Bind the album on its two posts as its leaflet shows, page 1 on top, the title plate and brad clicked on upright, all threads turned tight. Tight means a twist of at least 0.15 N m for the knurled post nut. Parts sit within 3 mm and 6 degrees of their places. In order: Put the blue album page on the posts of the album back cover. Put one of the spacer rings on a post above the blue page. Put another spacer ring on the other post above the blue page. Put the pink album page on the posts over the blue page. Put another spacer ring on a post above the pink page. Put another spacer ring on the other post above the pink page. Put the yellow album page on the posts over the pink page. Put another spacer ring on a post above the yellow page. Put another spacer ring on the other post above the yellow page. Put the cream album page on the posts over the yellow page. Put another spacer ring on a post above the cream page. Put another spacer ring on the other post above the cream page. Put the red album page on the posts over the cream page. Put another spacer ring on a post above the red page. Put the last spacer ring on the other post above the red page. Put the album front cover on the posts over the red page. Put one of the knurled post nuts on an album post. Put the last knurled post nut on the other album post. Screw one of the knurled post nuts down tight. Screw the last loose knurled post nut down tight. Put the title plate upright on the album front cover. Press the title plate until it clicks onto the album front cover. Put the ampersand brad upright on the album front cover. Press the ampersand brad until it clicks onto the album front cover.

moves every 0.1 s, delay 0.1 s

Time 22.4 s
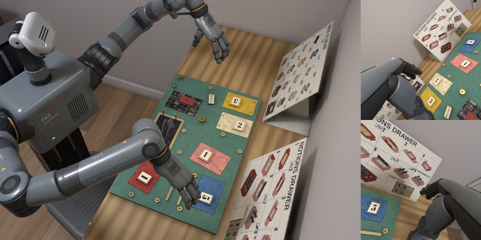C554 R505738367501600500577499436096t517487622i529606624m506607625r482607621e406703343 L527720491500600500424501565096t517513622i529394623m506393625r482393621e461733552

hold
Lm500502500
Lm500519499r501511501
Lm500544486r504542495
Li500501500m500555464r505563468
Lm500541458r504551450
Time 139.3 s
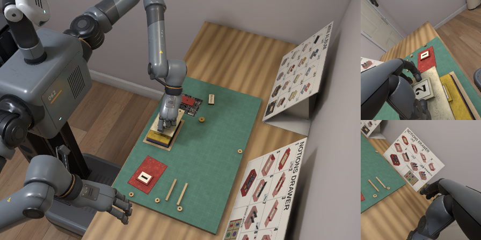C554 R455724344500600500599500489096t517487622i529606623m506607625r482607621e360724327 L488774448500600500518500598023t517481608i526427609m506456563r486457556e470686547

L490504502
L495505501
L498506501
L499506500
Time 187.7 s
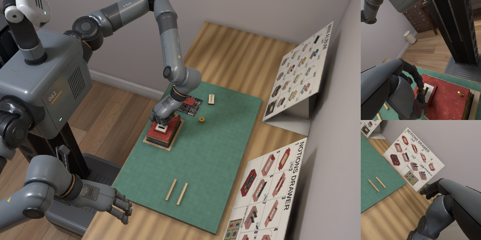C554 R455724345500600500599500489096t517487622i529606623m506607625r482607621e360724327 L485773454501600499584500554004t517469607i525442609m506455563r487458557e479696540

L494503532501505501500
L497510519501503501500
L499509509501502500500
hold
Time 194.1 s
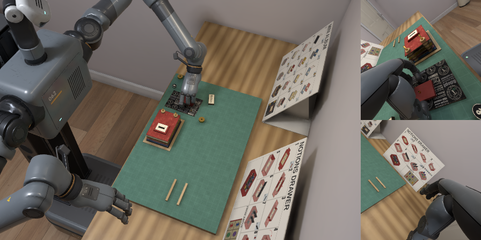C554 R455724345500600500599500489096t517487622i529606623m506607625r482607621e360724327 L509792491500600500522500598028t517484608i527423609m506456575r487460567e460693557

L499503500
L499501500
hold
Lt500498500i500502500
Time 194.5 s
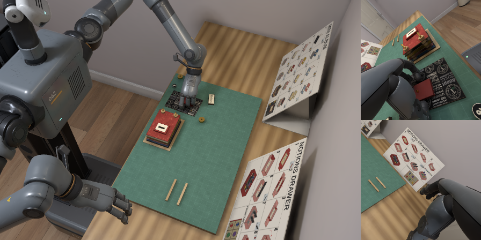C554 R455724345500600500599500489096t517487622i529606623m506607625r482607621e360724327 L509794491500600500522500598028t517484608i527423609m506456575r487460567e460694557

Lt500495500i500505500
L500501501
Lt500496500i500505500
Li500504500
Lt500498500i500504501
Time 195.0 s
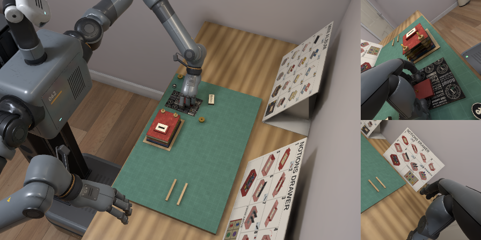C554 R455724345500600500599500489096t517487622i529606623m506607625r482607621e360724327 L509794491500600500522500598021t517480608i526428608m506456575r487460567e460694557

Lt500502500i500500501
Lt500499499i500502499m500500499r500500499
Lt501495499i500505498m500500497r500500497
Lt501492498i500508497
Lm500500497r500500497
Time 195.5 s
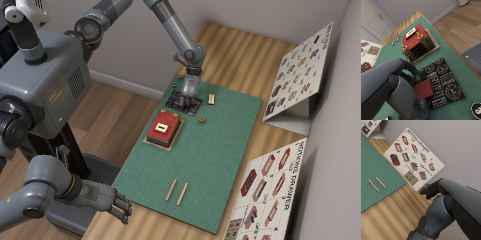C554 R455724345500600500599500489096t517487622i529606623m506607625r482607621e360724327 L509794491500600500522500598019t517479607i526431608m506456573r487460565e460694557

Lt500491498i499509497m500500497r500500497
Lt501491498m500500497r500500497
Lm500500497r500500497
Lm500500497r500500497
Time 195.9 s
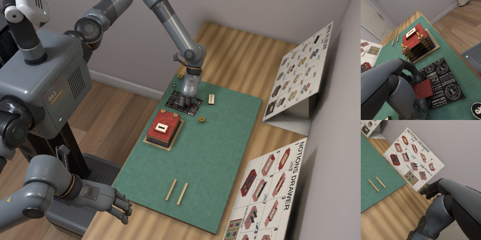C554 R455724345500600500599500489096t517487622i529606623m506607625r482607621e360724327 L509794491500600500522500598018t517478607i526431608m506456569r487460561e460694557

hold
Lm500500497r500499498
L500499499
L500490499m500500497r500499498
